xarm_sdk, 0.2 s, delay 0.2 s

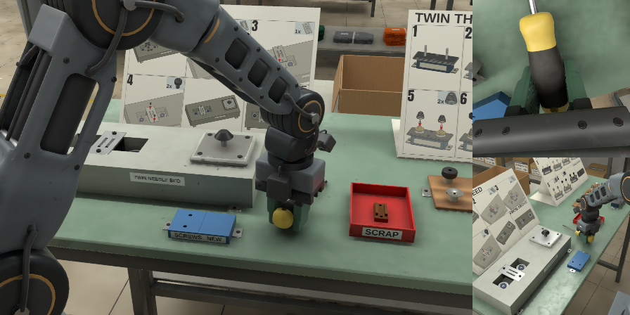R 385 -289 26, 1 -1 -100, -37 -93 0, 32. Base. Camera -324 -314 516, 87 13 -48, 15 -99 -1
arm.set_servo_cartesian([385.5, -288.6, 25.6, 179.9, -0.8, -22.0])
arm.set_gripper_position(285)
base.move(0.0, 0.0, 0.0)

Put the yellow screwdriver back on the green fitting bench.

arm.set_servo_cartesian([385.7, -288.8, 18.2, 180.0, 0.1, -22.0])
arm.set_gripper_position(0)
base.move(0.2, 0.0, 0.0)
